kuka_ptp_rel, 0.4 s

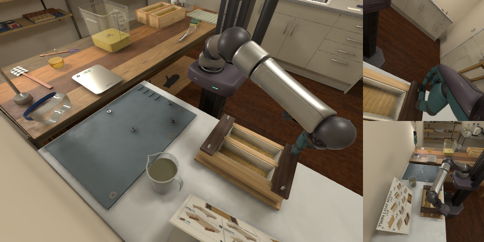R joints -33 62 49 52 -7 88 -105, 318 500 111, 0 0 -100, -99 13 0, 10, tips 17 27 107, 19 60 108, 6 44 65, -10 43 57, -22 41 52. Torso joints 662. Base. Camera 848 344 625, -55 -35 -76, -59 81 5

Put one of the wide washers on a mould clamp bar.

PTP_REL {A1 -0.02, A2 0.34, A3 -0.12, A4 -0.06, A5 -0.12, A6 -0.21, A7 -0.21}
GRIP(0.0)
